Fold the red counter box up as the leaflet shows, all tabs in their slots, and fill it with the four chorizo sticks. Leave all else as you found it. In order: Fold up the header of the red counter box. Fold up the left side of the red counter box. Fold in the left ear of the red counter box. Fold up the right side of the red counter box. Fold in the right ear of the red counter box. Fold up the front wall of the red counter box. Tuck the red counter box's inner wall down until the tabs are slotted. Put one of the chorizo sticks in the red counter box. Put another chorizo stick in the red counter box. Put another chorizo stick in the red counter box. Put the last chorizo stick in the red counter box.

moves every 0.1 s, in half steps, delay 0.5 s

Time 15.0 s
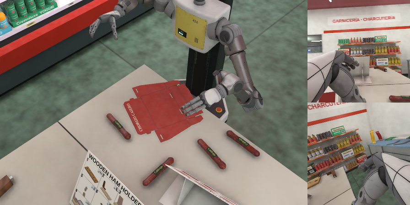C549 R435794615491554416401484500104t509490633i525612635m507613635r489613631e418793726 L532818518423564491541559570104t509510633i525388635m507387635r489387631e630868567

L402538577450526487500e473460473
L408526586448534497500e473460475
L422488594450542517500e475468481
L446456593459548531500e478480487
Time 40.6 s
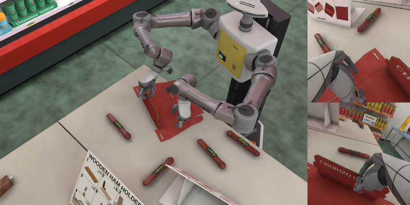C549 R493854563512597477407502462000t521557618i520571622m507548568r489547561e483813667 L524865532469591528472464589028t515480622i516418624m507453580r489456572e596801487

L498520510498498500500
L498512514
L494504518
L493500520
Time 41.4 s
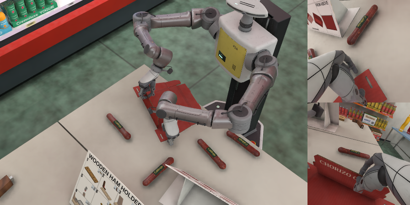C549 R493854563512597477407502462000t521556618i520571622m507548568r489547561e483813667 L514872515487594532464466587028t515480622i517419623m507453580r489456572e590805490

L498506510i501510500
Li501511500
L498502510i501512499
L498496512i501514499
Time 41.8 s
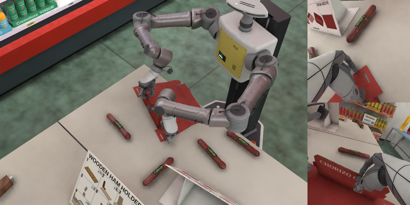C549 R493854563512597477407502462000t521556618i520571622m507548568r489547561e483813667 L513872517487594531464467587031t515480622i516412624m507453580r489456572e588805491

Rt501515492i502480491 L498488512i501515499
Rt501515492 L498478514i502517498
Rt501516492 L498470516i502518497
Rt501516491 L496466516i503520496
Rt501516491 L492466518i503521495
Rt501516491 L491468522i503521495
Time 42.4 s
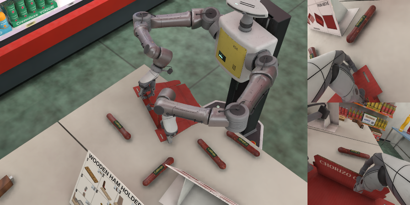C549 R493854563512597477407502462000t521556618i520571622m507548568r489547561e483813667 L513871518487594531464467587031t515480622i516411625m507453580r489456572e588804492

Rt501516491 L494472516504500502500i503520495
Rt501516491 L502480494508500504500i503518495
Rt501516491 L509502474512502506500
R502516498t501516491 L517532460514500506500i499495502
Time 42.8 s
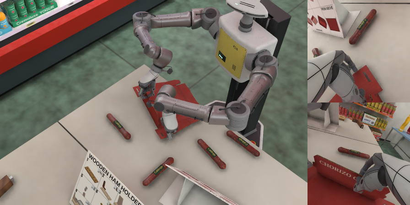C549 R493854563512597477407502462000t521556619i519570622m507548568r489547561e483813667 L513865518487594531464467587031t515480622i516413625m507453580r489456572e588802492

R500516498t501516491 L515552466514500506500i498487504
Rt501516491 L508554486512500506500i498487504
Rt501516491 L496540510508500504500
Rt501516491 L487516532504500502500
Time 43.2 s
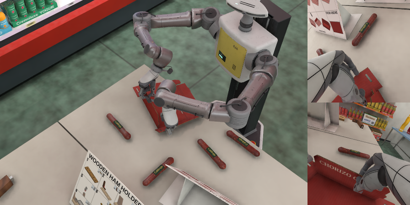C549 R493854563512597477408502462000t521556619i519570622m507548568r489547560e483813667 L512859519486593533464464586022t515480622i518431620m507453580r489456572e589799492

Rt501516491 L485494540498500500500i500499500
Rt501516491 L489474530492500498500
Rt501516491 L491462524490500496500
Rt501516491 L491456526488500494500
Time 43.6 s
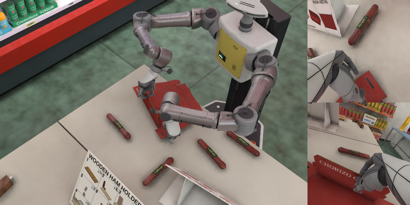C549 R493854563512597477408502462000t521556619i519570622m507548568r489547561e483813667 L514869514482589543466454582027t515480622i517421623m507453580r489456572e596807487

Rt501516491 L487458532488500494500i500501500
Rt501516491 L485464536490500496500
Rt501516491 L485472536492500496500i500502499e465474529
Rt501516491 L489482532i500503499e473472525
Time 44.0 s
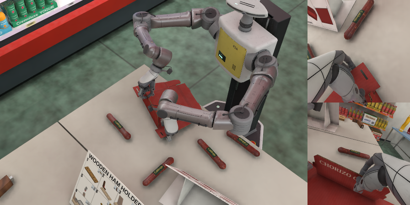C549 R493854563512597477408502462000t521556619i519570622m507548568r489547561e483813667 L512867521483590540465456583028t515480622i517418624m507453580r489456572e590804490

Rt501516491 L489486528e479476521
Rt501516491 L491490524i500504499e480484519
Rt501516491 L493494520e484494514
Rt501516491 L494496518e486506510
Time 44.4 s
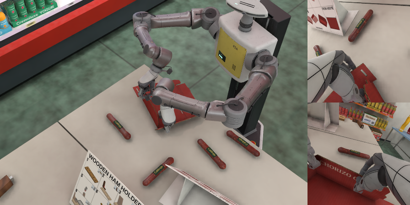C549 R493854563512597477408502462000t521556619i519570622m507548568r489547561e483813667 L509860526486593533464464586029t515480622i516417624m507453580r489456572e584800495

Rt501516491 L496500514i500504499e488506508
Rt501516491 L498500508
Rt501516491 Li500505499
Rt501516491 Li501506499
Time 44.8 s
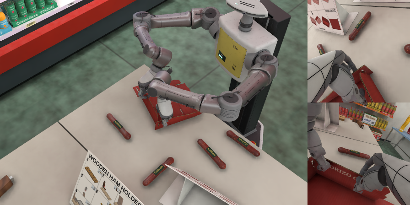C549 R493854563512597477408502462000t521556619i519570622m507548568r489547561e483813667 L506857533486594531463466587028t515480622i516417624m507453580r489456572e578794500

Rt501516491 Li501507499
Rt501516491 L510496496502494502500
R502514498t501516491 L530484483506480504500i501508499
Rt501516491 L550480481510462504500
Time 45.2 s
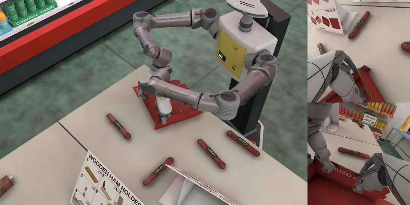C549 R493854563512597477408502462000t521556619i519570622m507548568r489547561e483813667 L506857535487594531463466587029t515480622i516416624m507453580r489456572e577794501

Rt501516491 L566488490510444506500i499500500
Rt501516491 L572496504508436506500i499496501
Rt501516491 L574500512508432506500
Rt501516491 L574502516508432508500
Rt501516491 L574502516506432508500i500499500
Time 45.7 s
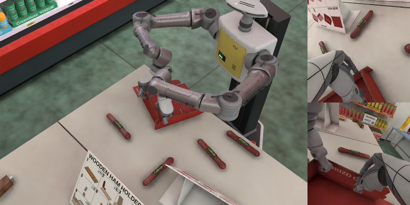C549 R493854563512597477408502462000t521556619i519570622m507548568r489547561e483813667 L509854533481593532455463581025t515480622i517423623m507453580r489456572e583794496

R502514498t501516491 L574502516506432508500i500499500
Rt501516491 L573502518506432508500
Rt501516491 L571508522504432508500e540496485
Rt501516491 L569520526502432508500
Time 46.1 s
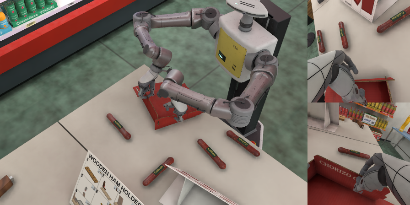C549 R493854563512597477408502462000t521556619i519570622m507548568r489547561e483813667 L524853534461589524426454549027t515480622i517420624m507453580r489456572e595796489

Rt502516491 L559534532500438506500
Rt502516491 L539548545500452504500
Rt501516491 L509546556504470504500
Rt502516491 L478524561510492504500
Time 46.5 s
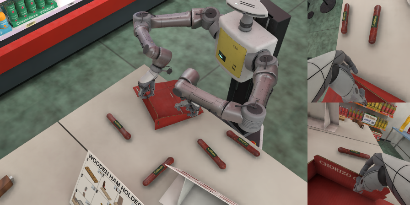C549 R493854563512597477408502462000t521556619i519570622m507548568r489547561e483813667 L537853537448585506415448511027t515480622i517419624m507453580r489456572e603796485

Rt502516491 L451506553516508506500
Rt502516491 L431500536518514508500
Rt502516491 L420500514514510506500
Rt502516491 L418500488504504502500
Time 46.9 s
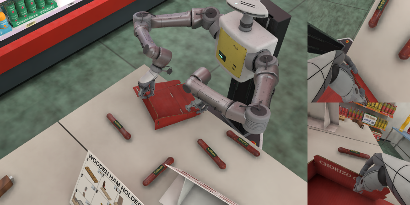C549 R493854563512597477408502462000t521556619i519570622m507548568r489547561e483813667 L549860543446582481423443473028t515480622i517419624m507453580r489456572e605798484

Rt502516491 L427498468496496500500
Rt502516491 L443498452488490496500
R502514498t502517491 L463498445484488496500
Rt502517491 L481500446486490496500
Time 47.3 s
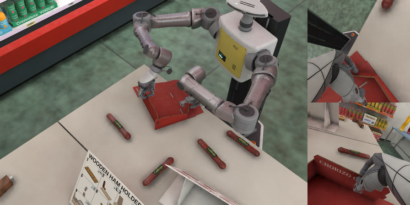C549 R493854563512597477408502462000t521556619i519570622m507548568r489547560e483813667 L539863555443581489425442468028t515480622i517418624m507453580r489456572e595803488

Rt502517491 L493500458492494498500
Rt502516491 L499498474496498500500
Rt502517491 L502500488
Rt502517491 L502500496498500500500i500501499
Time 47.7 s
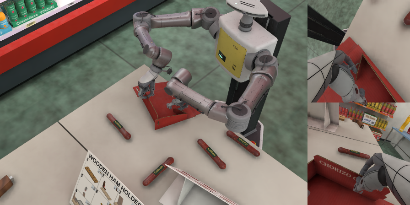C549 R493854563512597477408502462000t521556619i519570622m507548568r489547560e483813667 L524864549444582487424443467028t515480622i516418624m507453580r489456572e589804491

Rt502517491
Rt502517491
R502512498t502517491 L500496508i500501500
R502504498t502517491 L501488520502502502500
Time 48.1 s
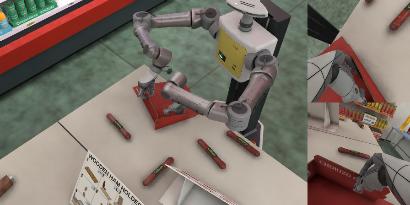C549 R493854563512597477408502462000t521556619i519570622m507548568r489547560e483813667 L521863539447582479425443468028t515480622i516418624m507453580r489456572e590802491

R502500498t501509495i502489496 L507478534506504502500e492488506
R502500498t500501500i500499500 L515464546510508504500
R504498500t500499500i500501500 L507460540512518502500
R504496502 L478468511510538492500
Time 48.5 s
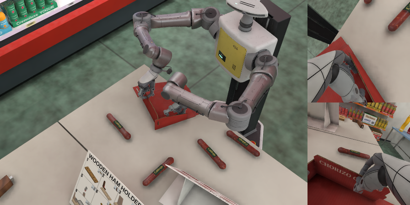C549 R492854563512597477408502462000t521556619i519570622m507548568r489547561e483813667 L521864539447582478425443468028t515480622i517419623m507453580r489456572e589802491

R502496500t500499499i500501499 L456484491506554486500i500499501
R500494500t500499500i500501500 L454498491504562486500
R500480504500502500500t499495500i499504500 L462506499502566488500
R500454508502506500500t497485502i498509501m500499505r500498505 L470510505500568492500
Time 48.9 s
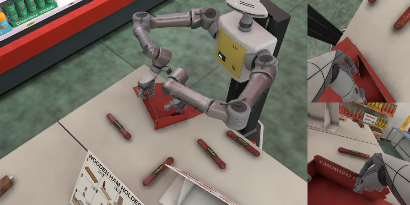C549 R492854562513597477408503462000t521555619i519570622m507548568r489547561e483812667 L522858547444582485424443469027t515480622i517419623m507453580r489456572e588799492

R498450518504520496500t496478502i498512504m500498508r500499506 L472514509500568492500
R493472536508542492500t496475502i499513507m500499509r500499506 L472518509500568492500
R487494548512556488500t497480501i500510508m500500507r500499505e502490486 L476528509498558494500
R487506552514562484500i500505505r500498505e502492486 L484544506498538496500
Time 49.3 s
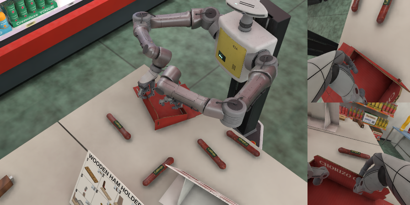C549 R493853562513597478408503462000t520554619i519572622m507548568r489547561e483812666 L515855547451587508413451495028t515480622i517419624m507453580r489456572e583800495

R487510554512562484500t499494500i500500501m500500503e502468498 L492546504498520498500
R487510554510562484500i500498498e504444508 L498524502
R485510556508562482500i500498497e506440514
R486510558506562482500i500498497e507448520 L504498500
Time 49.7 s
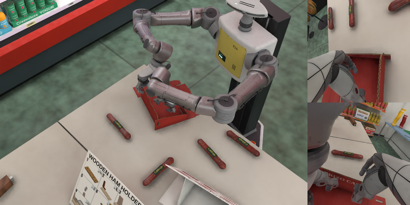C549 R491845567512597478403507478017t517533622i516585626m507546575r489545566e483806666 L509858549468589531419457539028t515480622i517418624m507453580r489456572e575801502

R482516559504562482500i500498497e505466524
R479528557502562484500i500497497e503486522
R475544555502560484500e499504526
R471558553504560486500i500497498e497522520
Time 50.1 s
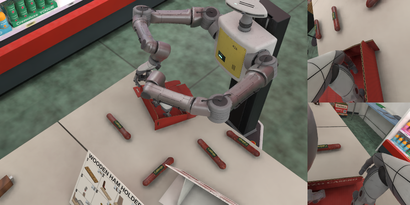C549 R488847578515597479405520525031t515521622i517589630m507547580r489543571e484799666 L506866550477590536427459555028t515480622i517418624m507453580r489456572e571805505

R475566545504552488500i500498498
R485562528502532492500i500497498
R494546514500516496500i500498499
R500520504
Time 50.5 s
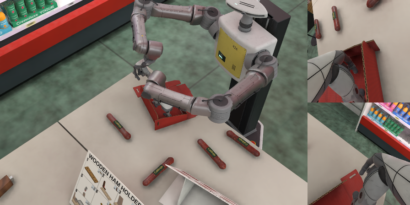C549 R484851591516595473430530565030t515520622i517586626m507547580r489543571e485791672 L507866550476590536427459555028t515480622i517418624m507453580r489456572e572805504

hold
R504498500
hold
R502498500 L502508500
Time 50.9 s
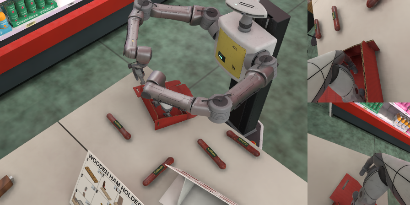C549 R478866600514594469462534586028t515520622i517582623m507547580r489543571e484798677 L506866550476590535427459555028t515480622i517418624m507453580r489456572e572805504

L502524498500502500500
R502504498 L502534496
R504518496 L502530498
R506524494 L502522500
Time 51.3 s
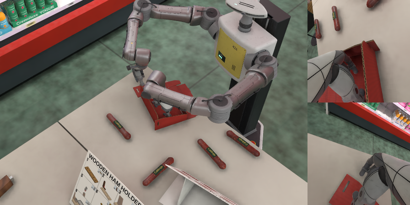C549 R478868600513594468464534587028t515520622i517581623m507547580r489543571e484799677 L507866550476590535427459555028t515480622i517418624m507453580r489456572e572805504

R504518492 L500522500
R504512490 L496522502i499495503
R506506486 L496520502i499493504
R507502480 Li498491504
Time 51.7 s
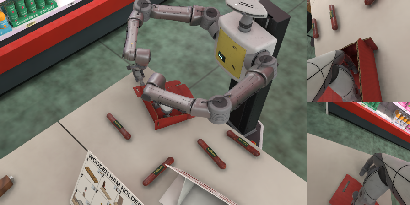C549 R478868600513594468464534587028t515520622i517581623m507547580r489543571e484799677 L507871550476590536427459555028t515480622i517419624m507453580r489456572e572808504

R507500478 Li498490505
R507502480500502500500i500498501 Li498489505
R508504484 L496520502i498488506
Ri500492501 L496520502504502504500i498488506
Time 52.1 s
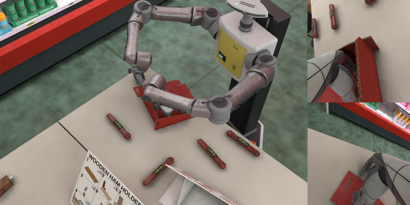C549 R480872598513594468463534586028t515520622i517581623m507547580r489543571e483802674 L507872550477591534427461555025t515480622i518424620m507453580r489456572e571808505

Ri501490500 Li498487506
Ri501489500 Li498486506
R504502490i501487500
R504496490498498498500i501486500 Li498485505
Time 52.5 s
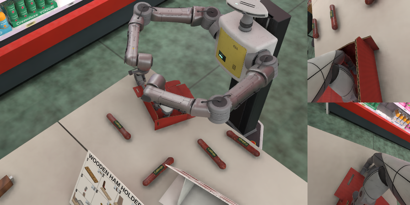C549 R481872595512594469464533587031t515520622i516588623m507547580r489543571e483802671 L507872550478591534427461556026t515480622i517423621m507453580r489456572e571808505

R504488488i502485499 Li498484505
R506478486i502483498
R506470486i502481497 Li497483505
R508468484i502479496
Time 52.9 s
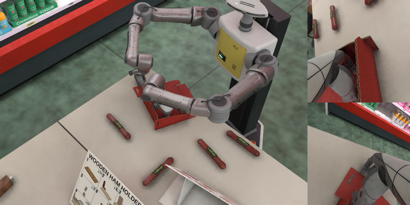C549 R481871595512595470464533587031t515520622i516588624m507547580r489543571e483801670 L507872550478591534427462556026t515480622i517422622m507453580r489456572e571808505

R509466480i503479495
R511466476i503478495
R508470486496500498500i503477494 Li498483504
R498478506492500496500
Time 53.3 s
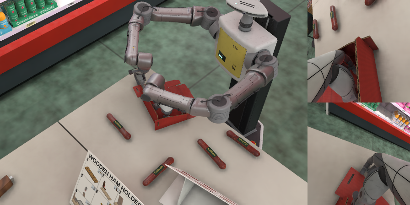C549 R481867595513594470464533587031t515520622i515589625m507547580r489543571e484799670 L507871550478592534427462556026t515480622i517421623m507453580r489456572e571808505

R489500524488500494500i502484496 Li498482504
R483532538486500494500i499503501
R485552534486500494500i498513503 Li497480504
R494554514488500494500i498514503
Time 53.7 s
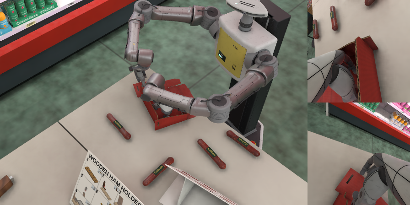C549 R481861593513594470464533587029t515520622i516584624m507547580r489543571e484797669 L507871550478592534427462556027t515480622i517421623m507453580r489456572e571808505

R506540488492500496500i499509502 Li497480504
R515518466i499504501
R517494458500500502500 Li497480504
R513474468506500504500
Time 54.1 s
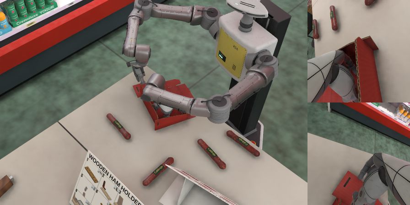C549 R479864598516591462465541584022t515520622i518569620m507547580r489543571e484798678 L507871550478591534427461556026t515480622i517421623m507453580r489456572e571808505

R509464476512500504500 Li497479503
R511458472512500506500
R515458466512500506500i500499500 Li497479503
R517464462510500504500 Li497479503
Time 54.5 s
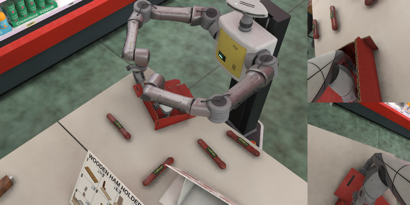C549 R481870595518589457466546582027t515520622i517581623m507547580r489543571e483804680 L507871550478591534427462556026t515480622i517421623m507453580r489456572e571808505

R517474462508500504500e509474446
R515482466i501497499e511466454
R511486472e509474466
R511492476i501496499e505490476
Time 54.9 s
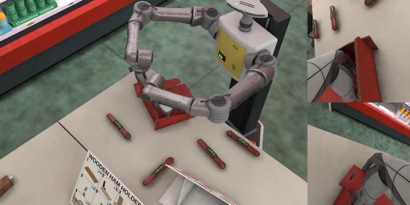C549 R483862589514593465464538586029t515520622i516583624m507547580r489543571e484798667 L507871550478592534427462556027t515480622i517420623m507453580r489456572e570808505

R509496478i500496499
R507498480i500496499
R506498486i500496499
hold
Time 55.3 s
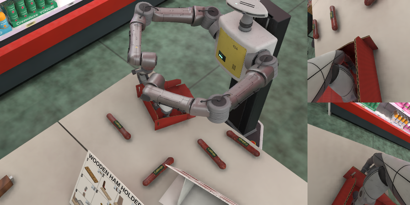C549 R486858582513594469464534587029t515520622i516583624m507547580r489543571e485793659 L507871550478591534427461556027t515480622i517420623m507453580r489456572e570808505

hold
R507488520496514498500i501494499 L502522500
R515478544492530496500 L502520500
R531484553490548498500i500497500
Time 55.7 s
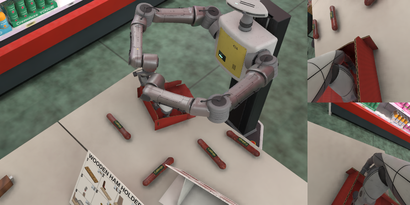C549 R488857578513594469464534587029t515520622i516583623m507547580r489543571e487791654 L507871550478591534427462556027t515480622i517420623m507453580r489456572e570807505

R549494549490562498500i500502501
R559498542490566498500i500503501
R563500540490568498500
R563502540490568500500e501496534
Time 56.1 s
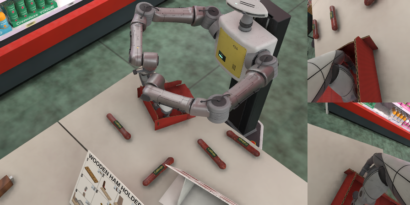C549 R489854582510593464474537589026t515520622i517578623m507547580r489543571e486791660 L506871550478591534427461556027t515480622i517420623m507453580r489456572e570807505

R565502538490568502500
R565500538490568502500
R565504536492568502500
R565516532494568504500
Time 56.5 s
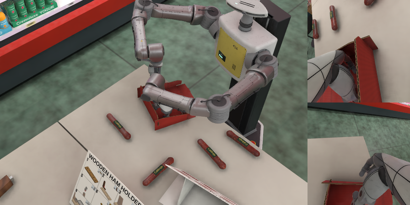C549 R500853592490589456518545587027t515520622i517580624m507547580r489543571e485791670 L506871550478591534427461556027t515480622i517419623m507453580r489456572e571807505

R565528524494566504500 Li498480504
R562544502496554504500
R555550479496538502500
R537534451492516496500
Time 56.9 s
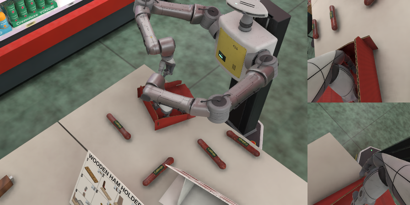C549 R511853600467585459552552568028t515520622i517581624m507547580r489543571e485789675 L506871550478591534427461556027t515480622i517419623m507453580r489456572e571808505

R516512432488498492500e501516458
R488502424484490492500i499501500
R462500425484488492500
R440500442 Li498480503
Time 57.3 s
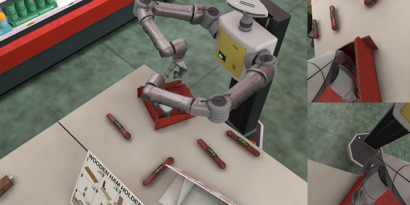C549 R524861603448582475573558537028t515520622i517581624m507547580r489543571e485789671 L506871550478591534427461556027t515480622i517419623m507453580r489456572e571808505

R427500460500500502500
R426498484508508506500
R430498504514512508500
R444500517512510508500i500499500
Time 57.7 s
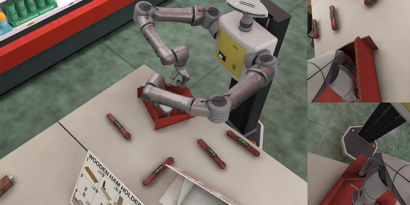C549 R525864588452581467576557532028t515520622i517582624m507547580r489543571e485793661 L506871550478591534427461556027t515480622i517419623m507453580r489456572e571807505

R461500521508506506500
R476498517506504504500
R488498510i500498499
R496500504
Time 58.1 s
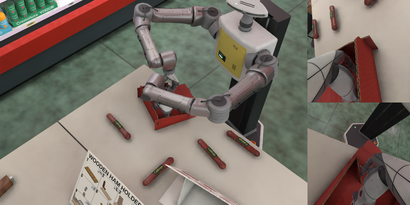C549 R509864582451582470576557532028t515520622i516582624m507547580r489543571e485796661 L506871550478591534427461556027t515480622i517419623m507453580r489456572e571807505

hold
Ri500499500
R502498498
R510492490498498500500
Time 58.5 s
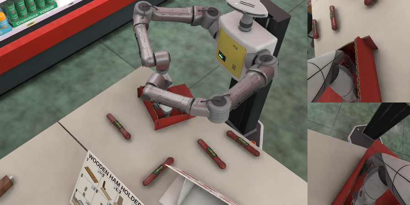C549 R501864586448582477576557532028t515520622i516582624m507547580r489543571e485795663 L506871550478591534427461556027t515480622i517419623m507453580r489456572e571807505

R523484479496496498500
R539470475492494496500
R553462479490492496500
R570476500496496496500
R581496520502502498500
